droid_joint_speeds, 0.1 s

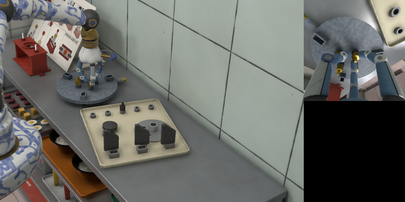R joints -56 62 -66 87 59 71 160, 563 159 74, 0 0 -100, -100 -1 0, 22, tips 0 -18 146, 16 11 146, -18 9 147. Torso joints 528. Base. Camera -467 -1195 1040, 60 60 -53, 72 -69 4

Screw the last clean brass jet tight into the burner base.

[0.12, -0.15, 0.24, 0.00, -0.19, -0.14, -1.78, 0.81, 0.000, 0.000, 0.000, 0.000, 0.000, 0.000, 0.000, 0.000, 0.000, 0.002, 0.000, 0.000, 0.00]
